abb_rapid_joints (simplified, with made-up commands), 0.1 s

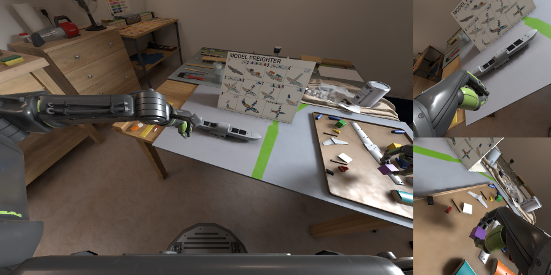R joints -14 64 47 74 78 -81 -40, 339 -666 89, -1 0 -100, 99 10 -1, 23, tips 15 27 124, 23 66 125, 6 65 126, -10 41 59, -21 40 54. L joints 98 41 -97 122 60 -69 70, 453 77 142, 0 0 -100, -95 32 0, 0, tips 15 -41 124, 24 -49 125, 6 -50 125, -10 -41 61, -21 -40 55. Torso joints 277. Base. Head 0 49. Camera 98 -2 535, 65 0 -76, 0 -100 0
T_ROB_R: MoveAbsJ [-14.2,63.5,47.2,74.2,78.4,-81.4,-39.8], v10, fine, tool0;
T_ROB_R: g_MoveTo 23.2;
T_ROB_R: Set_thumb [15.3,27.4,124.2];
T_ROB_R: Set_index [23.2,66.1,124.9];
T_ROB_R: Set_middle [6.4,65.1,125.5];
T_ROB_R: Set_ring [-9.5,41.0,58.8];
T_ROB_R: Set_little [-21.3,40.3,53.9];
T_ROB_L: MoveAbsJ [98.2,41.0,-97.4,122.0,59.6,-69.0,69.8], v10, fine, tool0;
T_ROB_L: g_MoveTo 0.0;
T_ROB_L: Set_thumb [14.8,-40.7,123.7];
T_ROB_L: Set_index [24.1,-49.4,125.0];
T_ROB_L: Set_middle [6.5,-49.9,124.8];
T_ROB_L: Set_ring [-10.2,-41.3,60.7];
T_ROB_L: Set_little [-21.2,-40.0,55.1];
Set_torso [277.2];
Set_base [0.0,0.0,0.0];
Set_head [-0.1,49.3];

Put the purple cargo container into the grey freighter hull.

T_ROB_R: MoveAbsJ [-15.6,65.5,48.8,74.6,79.8,-82.5,-38.5], v150, fine, tool0;
T_ROB_R: g_MoveTo 8.5;
T_ROB_R: Set_thumb [16.0,42.4,119.7];
T_ROB_R: Set_index [22.4,59.3,123.1];
T_ROB_R: Set_middle [6.0,56.4,122.5];
T_ROB_R: Set_ring [-10.5,42.0,56.8];
T_ROB_R: Set_little [-21.3,41.3,51.9];
T_ROB_L: MoveAbsJ [98.3,41.0,-97.2,122.0,59.9,-69.1,69.8], v10, fine, tool0;
T_ROB_L: Set_thumb [15.0,-44.3,122.5];
T_ROB_L: Set_index [22.7,-47.2,124.4];
T_ROB_L: Set_middle [6.3,-48.3,124.1];
T_ROB_L: Set_ring [-10.4,-41.6,60.7];
T_ROB_L: Set_little [-21.0,-39.5,55.1];
Set_torso [275.6];
Set_base [0.1,-0.1,0.0];
